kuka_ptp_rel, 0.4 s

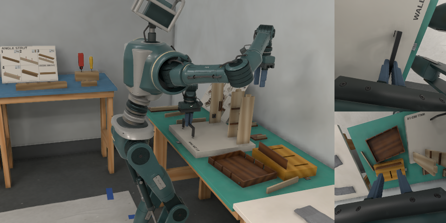R joints 112 66 -85 105 -74 112 -136, 400 -330 393, 0 0 -100, 2 100 0, 33. L joints 77 23 -108 127 -114 80 17, 259 49 84, 0 0 -100, -100 2 0, 8. Torso joints 411. Base. Camera -489 -1543 744, 35 88 -32, 93 -35 3

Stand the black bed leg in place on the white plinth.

R: PTP_REL {A1 0.04, A2 -0.05, A3 0.02, A4 -0.06, A5 0.03, A6 0.06, A7 0.01}
L: PTP_REL {A1 -0.09, A2 0.07, A3 -0.65, A4 0.18, A5 -1.26, A6 -0.66, A7 0.51}
L: GRIP(0.3)
